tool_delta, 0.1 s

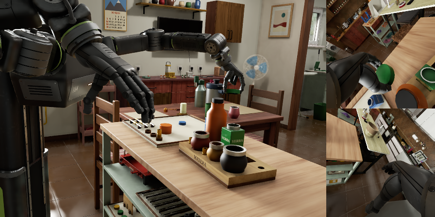R -71 113 461, 2 100 1, 96 -2 -29, 81, tips 13 -17 100, 18 95 101, 3 95 102, -10 96 99, -24 93 82. L 291 168 1153, -7 99 -9, -97 -9 -24, 50, tips 13 -6 104, 20 -69 105, 5 -69 105, -8 -35 48, -18 -34 44. Base. Camera 426, 1 21 98, 100 -4 0

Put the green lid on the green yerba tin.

Rt500500500i500500499m500501500r500499500l500500500 L572523498497501512485t501483499i499510499m500509499r500500500l500500500 B500500500
